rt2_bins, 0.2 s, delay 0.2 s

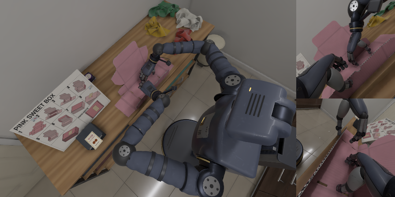R 530 -229 877, 2 0 -100, 30 95 1, 77, tips 15 1 124, 21 92 125, 5 93 125, -13 93 121, -28 94 107. L 488 -120 937, 30 -15 -94, -83 44 -34, 41, tips 17 -19 124, 21 -75 125, 4 -76 125, -12 -76 121, -27 -78 109. Base. Camera 291 208 1749, 19 -31 -93, -90 -43 -4

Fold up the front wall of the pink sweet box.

0 128 128 133 128 128 128 52 128 128 128 128 128 128 128 128 128 128 128 128 128 128 128 121 132 125 135 136 119 145 128 128 128 128 128 128 128 128 128 128 128 128 128 128 128 128 128 128
